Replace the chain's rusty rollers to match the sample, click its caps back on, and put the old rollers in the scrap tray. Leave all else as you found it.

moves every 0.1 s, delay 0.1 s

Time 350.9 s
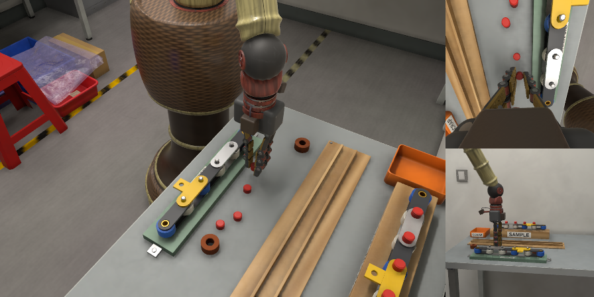C546 R519656401500600500416500555017e502502467

R475480527
R478491524
R485500518
R491504510
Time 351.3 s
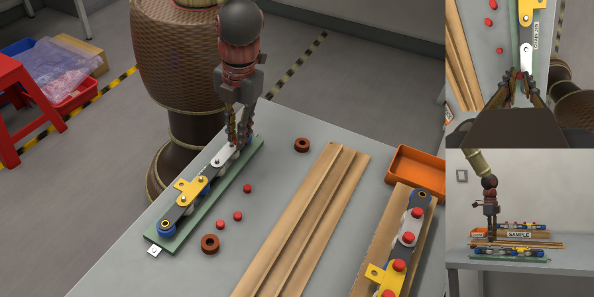C546 R510649412500600500416500555017e498496474

R496504504500500500500
hold
hold
hold
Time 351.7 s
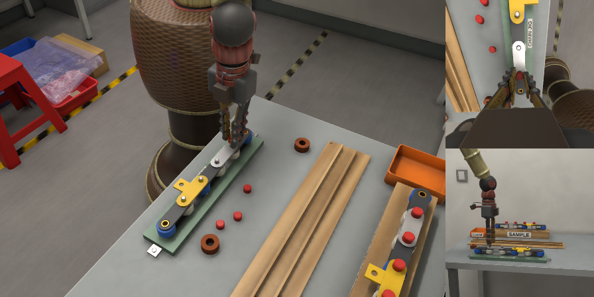C546 R508651413500600501416499555017e497497474

hold
hold
R500501501
R499503501
R499503501
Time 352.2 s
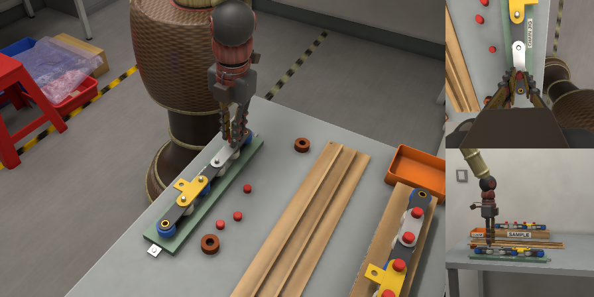C546 R508651413500600501416499555017e497497473

R499501501
R500501502
R500502502
R500503501
